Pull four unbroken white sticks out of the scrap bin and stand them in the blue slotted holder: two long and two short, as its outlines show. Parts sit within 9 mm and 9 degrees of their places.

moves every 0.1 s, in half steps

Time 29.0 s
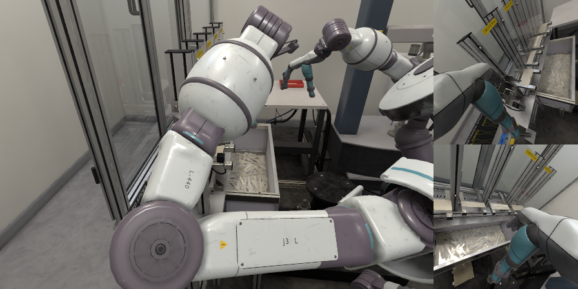C530 R585589517499600500438499579119t521486652i530630654m506630655e706581522 L514574421499600500561500421119t521514652i530370654m506370654e480575311

hold
R500496500 L500496500
R500486500e489506505 L500486498e492506515
R500470498e485502506 L502472498e488502527
R500458498e483492504 L500460500e488494531
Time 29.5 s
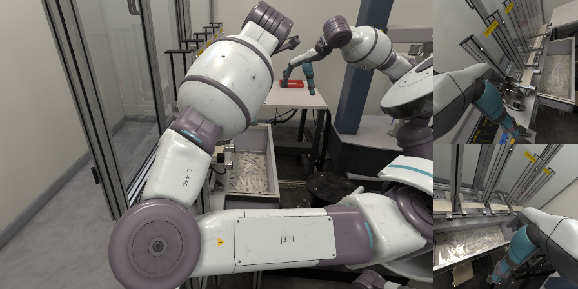C530 R585586517499600500438499579119t521486652i530630654m506630655e704581523 L514571420500600500561501421119t521514652i530370654m506370654e479576314

R502450498e484480502 L500450500e492482531
R502448498502500500500e484478502 L502448498500500502500e494478531
R500454500e488474500 L502454498e495476523
R498454500e490468499 L500454500e497472520
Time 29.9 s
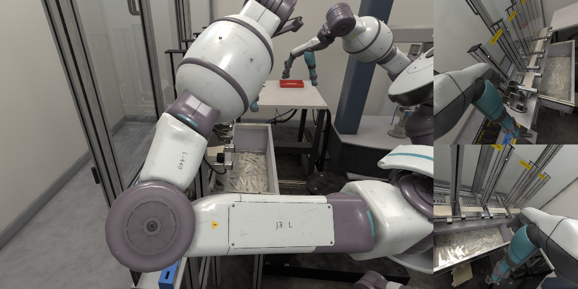C530 R586576517498600501438498579119t521486652i530630654m506630655e701577523 L514561420499600501561501421119t521514652i530370654m506370654e477572320

R500460500e494470497 L500460502e498472514
R500464500e496472497 L500464500e498474512
R500458502e494468497 L500460500e498472514
R500452500e494462497 L500452500e498466512
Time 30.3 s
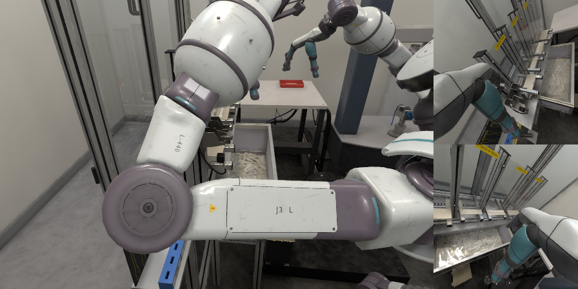C530 R586568517499600501438499579119t521486652i530630654m506630655e700570523 L514552420499600500561501421119t521514652i530370654m506370654e477566322

R500452500e494462497 L500450500e500464516
R500452500e494462497 L500452500e500466514
R500458500e496466497 L500458502e498474514
R500462500e496466497 L500460500e500472514
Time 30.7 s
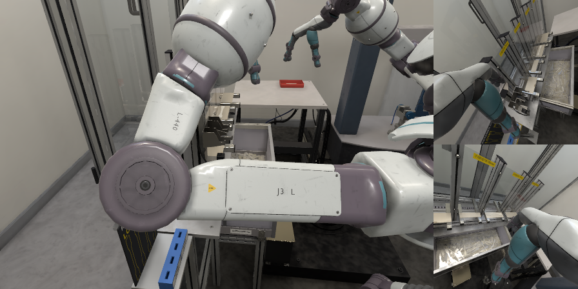C530 R586559517499600501438498579119t521486652i530630654m506630655e699563522 L514544420499600501561501421119t521514652i530370654m506370654e477560325

R500462500e496468497 L500462500e500472512
R500460500e496468497 L500460500e500474516
R498464500e496470497 L500464502e500476516
R498472502e499474496 L498472502e501478508
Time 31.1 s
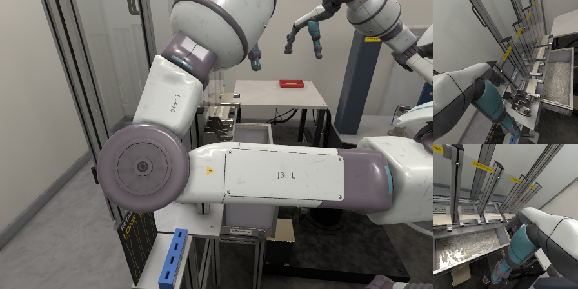C530 R586550517499600501438499579119t521486652i530630654m506630655e698556522 L514535420499600501561501421119t521514652i530370654m506370654e477554328

R498488502498500500500e500486498 L497488504e504486499
R498498502e498498500
L500504500498500498500
L500500500
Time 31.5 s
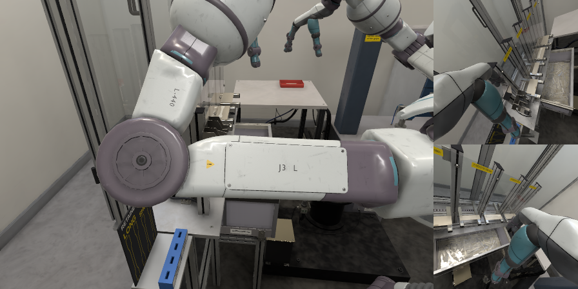C530 R585550517499600500438500579119t521486652i530630654m506630655e698555521 L514534420499600500561500421119t521514652i530370654m506370654e477553329

R500494500 L500496500500500500500
hold
L500498498
L501498492500496500500e502490486
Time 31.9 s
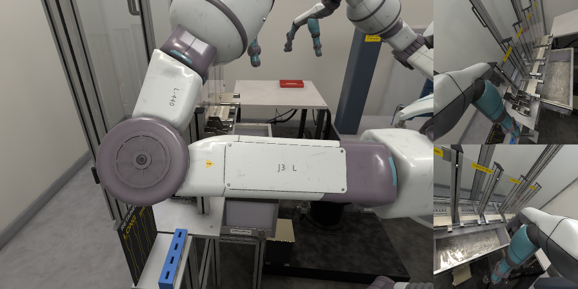C530 R585549517499600500438499579119t521486652i530630654m506630655e698555521 L514534420499600500561500421119t521514652i530370654m506370654e477553329

L500500484500492500500e504484474
Re502494498 L503500466500484500500e509472451
L505500452500478500500e513466437
L506496440502472500500e521454422
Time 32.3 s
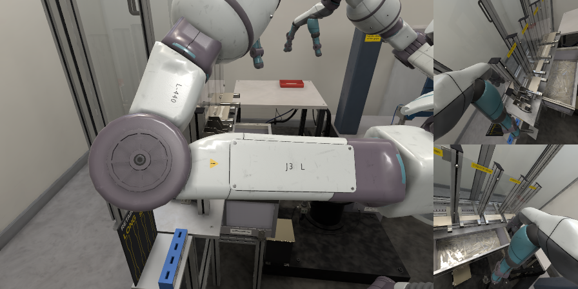C530 R585549517499600500438499579119t521486652i530630654m506630655e698554521 L514534415499600500569500428119t521514652i530370654m506370654e479548320

L507496436500472500500e524454415
L505496438500472500500e528454415
L504498446500474500500e527462427
L503500452500478500500e527468439
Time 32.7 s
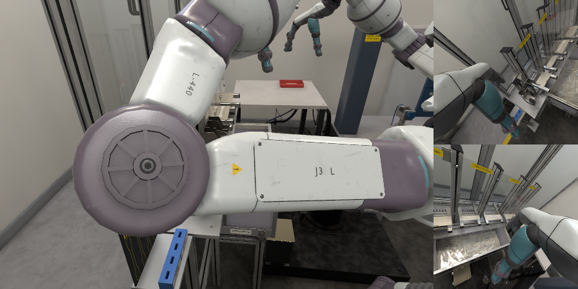C530 R585549517499600500438499579119t521486652i530630654m506630655e698555521 L515534402499600500582501442119t521514652i530370654m506370654e484539304

L504500456500480500500e526472445
L504500458500480500500e530468448
L504498460500480500500e529470450
L505498464500484500500e526476457
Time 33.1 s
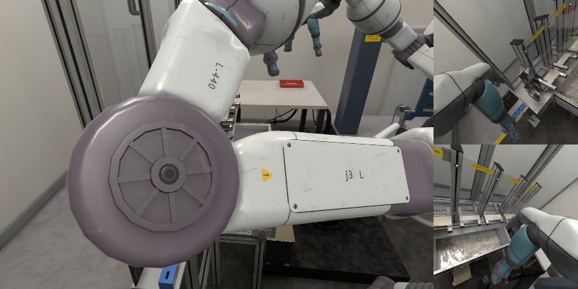C530 R585549517499600500438499579119t521486652i530630654m506630655e698555521 L516534394499600500589501455119t521514652i530370654m506370654e489533293

L503498476500488500500e518482472
L500500488
hold
hold
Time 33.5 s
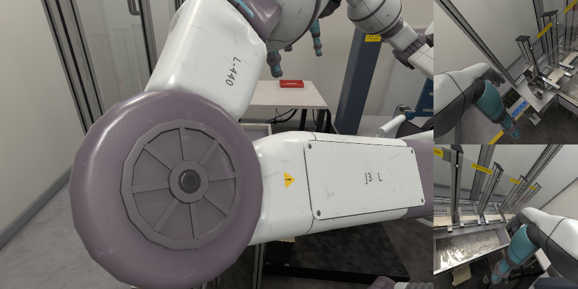C530 R585549517499600500438499579119t521486652i530630654m506630655e698555521 L516534390499600500592501460119t521514652i530370654m506370654e492532289

hold
hold
hold
hold
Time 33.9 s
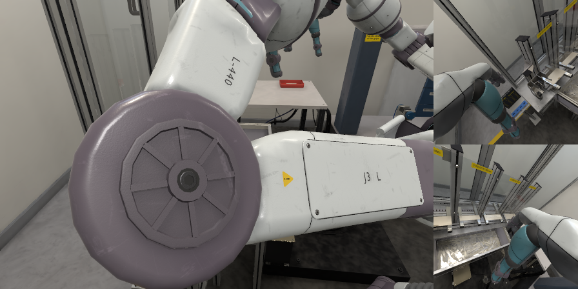C530 R585549517499600500438499579119t521486652i530630654m506630655e698554521 L516534390499600500591501460119t521514652i530370654m506370654e492532289

hold
hold
R496504497498500502500
R491508493493500503500
R486514488489498505500
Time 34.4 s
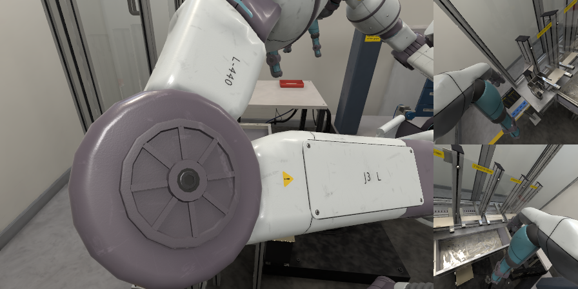C530 R584550516497600497438501579119t521486652i530630654m506630655e698555521 L516534390499600500591501460119t521514652i530370654m506370654e492532289

R482518483485498508500e502512500
R477522479480498509500e504514501
R473522474474498512500e504518501
R470526469470498514500e504522501
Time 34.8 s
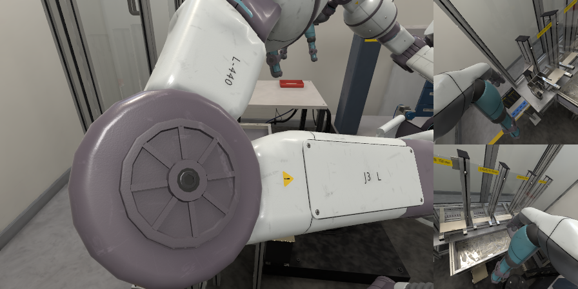C530 R579554511491598482437508577119t521486652i530630654m506630655e698558522 L516534390499600500591501460119t521514652i530370654m506370654e492532289

R467528465466500515500e506528501
R463526458459502516500e504530501
R462522454453502518500e508530499
R461520450449504519500e508534499
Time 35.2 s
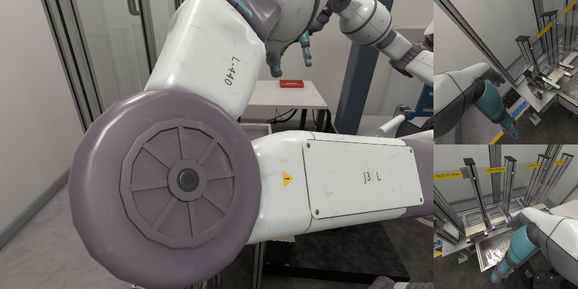C530 R571559501480587456435522573119t521486652i530630654m506630655e698563522 L516533390499600500591501460119t521514652i530370654m506370654e492532289

R461514450443506520500e512536498
R461510448437510519500e510544497
R462496452431512518500e513544496
R462492456425514518500e513548496
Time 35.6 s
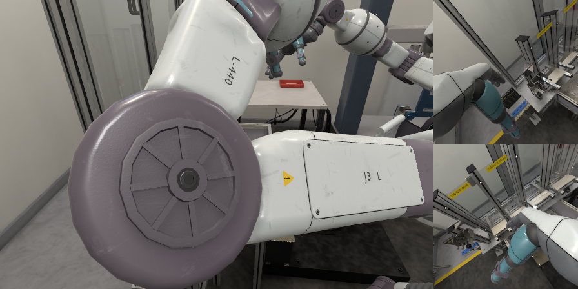C530 R563559491468563429436541565119t521486652i530630654m506630655e700571521 L516534390499600500591501460119t521514652i530370654m506370654e492532289

R462482466417518516500e515548494
R465476479411520512500e517550492
R469468494408522511500e518550490
R471464508406522509500e516548490
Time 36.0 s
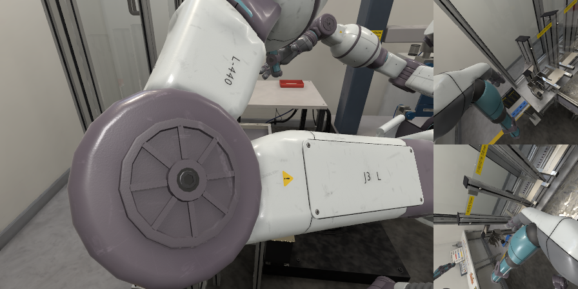C530 R555551485453503412437569536119t521486652i530630654m506630654e702580520 L516534390499600500591501460119t521514652i530370654m506370654e492531289

R473464522402522506500e520550489
R477462535403522502500e520542489
R482468544405520501500e522538489
R487472549411518501500e522532489
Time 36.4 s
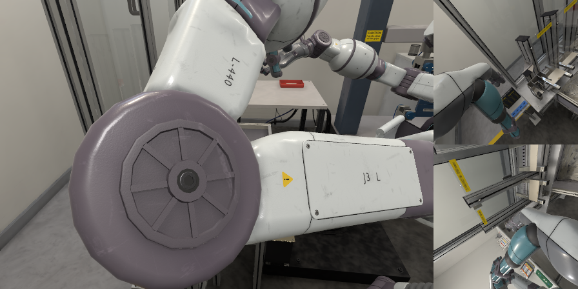C530 R550542492443455431438579500119t521486652i530630654m506630654e705588518 L516534390499600500591501460119t521514652i530370654m506370654e492532289

R491478551417516500500e520524491
R493482548423514499500e521516491
R494488544428512498500e517506494
R495494538434512499500e519502495
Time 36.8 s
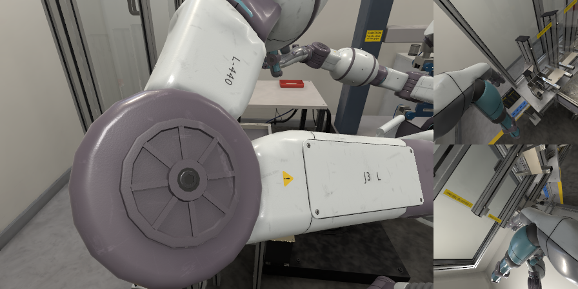C530 R548537503438428469437569465119t521486652i530630654m506630654e709591517 L516533390499600500591501460119t521514652i530370654m506370654e492532289

R495504534438512495500e517498496
R494512531443512492500e517494496
R494522531445512488500e516490498
R492536531446512484500e516490498
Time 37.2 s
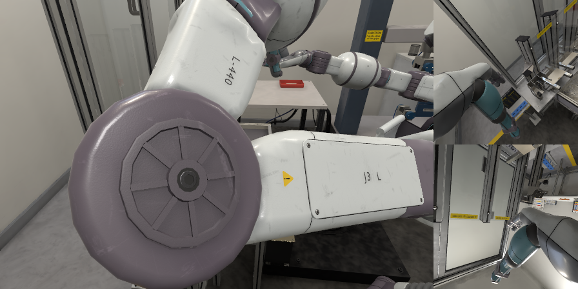C530 R547539511434425505436553445119t521486652i530630654m506630654e712590516 L516533390499600500591501460119t521514652i530370654m506370654e492532289

R494552531446512480500e516490498
R494562527447512476500e519490497
R497578522447512472500
R498586514450512469500e516488498
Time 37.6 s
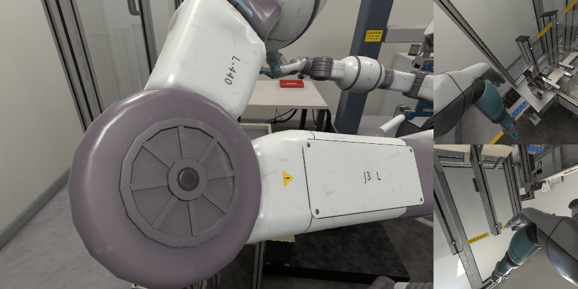C530 R545554519425447539438538431119t521486652i530630654m506630654e715589515 L516533390499600500591501460119t521514652i530370654m506370654e492531289

R503598508450512465500
R508608503451510461500
R516618502451510459500e519484497
R522622501454510457500e517490496
